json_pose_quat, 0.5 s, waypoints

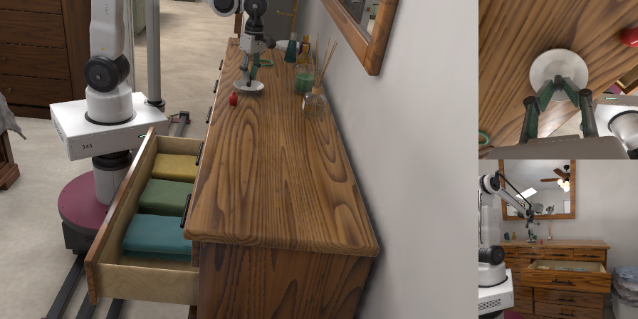R 369 398 325, 0 0 -100, 25 -97 0, 16. Camera 1530 -411 841, -71 49 -52, 52 85 8
{"arm": {"position": [0.369, 0.398, 0.325], "rotation": [0.001, -0.992, -0.124, 0.001], "gripper": 0.016}}

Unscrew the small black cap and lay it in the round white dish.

{"arm": {"position": [0.369, 0.398, 0.313], "gripper": 0.027}}
